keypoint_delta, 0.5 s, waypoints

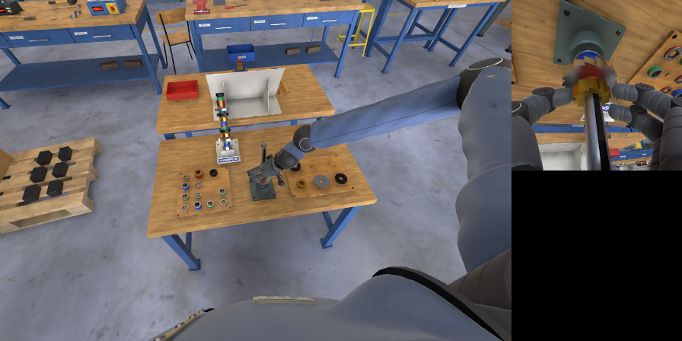R 22 808 595, -34 87 36, -87 -15 -47, 47, tips 0 -42 166, 15 28 159, -15 27 159. Base. Head -11 52. Camera 930, 0 79 61, 100 0 0

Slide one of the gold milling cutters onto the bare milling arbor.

R500500500509502505491499495t500501501i500510507m500511507 B500500500
